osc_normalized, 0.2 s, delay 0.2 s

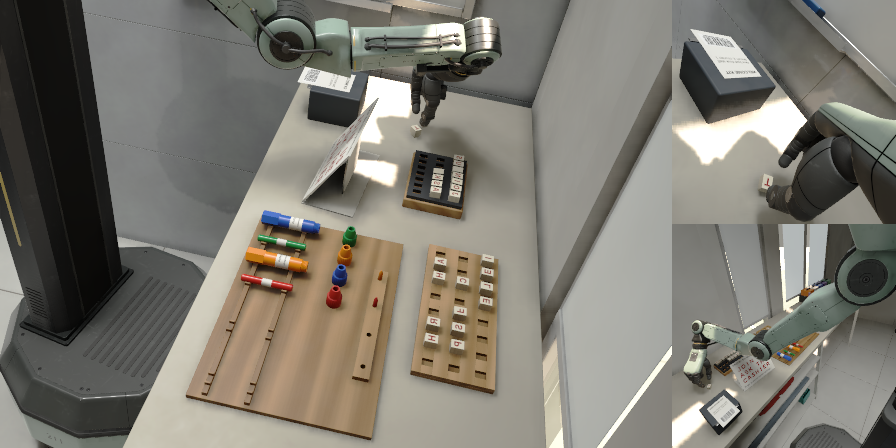R 578 348 60, -1 1 -100, -58 81 1, 14, tips 19 33 148, 21 80 150, 8 52 85, -13 48 78. Base. Camera 767 -869 805, -20 72 -67, 93 36 11

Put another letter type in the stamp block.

[-0.002, 0.006, 0.003, -0.004, 0.002, -0.477, 0.74, 0.000, 0.000, 0.000, 0.000, 0.000, 0.000, 0.002, -0.001, 0.014, 0.000, 0.000, 0.008, 0.000, 0.000, 0.000]
